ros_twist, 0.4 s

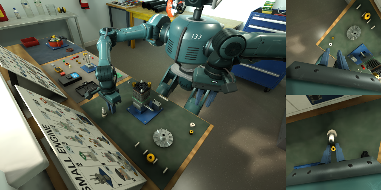R 541 -97 16, 0 0 -100, -2 -100 0, 15. L 386 247 188, -1 0 -100, 47 -88 -1, 25. Base. Camera 791 318 528, -56 -49 -67, -67 74 2

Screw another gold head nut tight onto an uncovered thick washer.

right_twist: {linear: {x: -0.001, y: 0.002, z: 0.042}, angular: {x: 0.00, y: 0.00, z: 0.00}}
right_gripper: {position: 0.009}
left_twist: {linear: {x: 0.000, y: 0.000, z: 0.000}, angular: {x: 0.00, y: 0.00, z: 0.00}}
left_gripper: {position: 0.025}
cmd_vel: {linear: {x: 0.000, y: 0.000}, angular: {z: 0.000}}
